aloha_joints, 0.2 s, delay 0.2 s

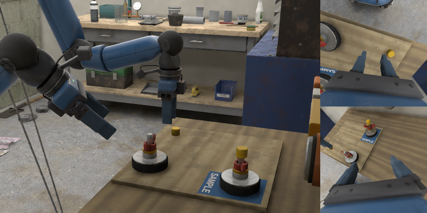R joints 28 -5 128 37 -93 140, 478 -273 1018, 63 35 -69, 44 -89 -5, 94. L joints -12 19 88 0 -107 10, 538 121 896, 0 0 -100, 3 100 0, 42. Torso joints 728. Camera 781 -1081 1331, -21 93 -31, 98 22 0
[-0.203, 0.333, 1.536, 0.002, -1.872, 0.177, 0.45, 0.485, -0.083, 2.243, 0.649, -1.629, 2.437, 1.00, 0.728]

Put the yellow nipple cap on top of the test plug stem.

[-0.067, 0.319, 1.493, -0.001, -1.817, 0.686, 0.45, 0.486, -0.083, 2.242, 0.649, -1.629, 2.436, 1.00, 0.728]
